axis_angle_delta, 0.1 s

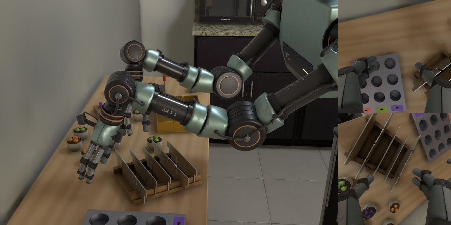R 589 -69 158, 1 38 -93, 57 76 32, 84, tips 0 -55 146, 12 47 147, -12 47 147. L 698 151 164, 34 -4 -94, -38 -92 -10, 85, tips 0 55 146, 12 -48 147, -12 -48 147. Base. Camera 575 1090 756, -7 -90 -43, -100 8 -2

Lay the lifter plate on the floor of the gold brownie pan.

right position: 0.0 0.0 0.0; rotation: -0.06 -0.66 0.75 0.7; gripper: 6.7; thumb: 0.0 0.9 0.0; index: 0.0 -1.1 0.0; middle: 0.0 -1.1 0.0
left position: 1.0 -2.0 -0.6; rotation: 0.07 -0.66 -0.75 7.6; gripper: 6.8; thumb: 0.0 -0.8 0.0; index: 0.0 1.1 0.0; middle: 0.0 1.1 0.0
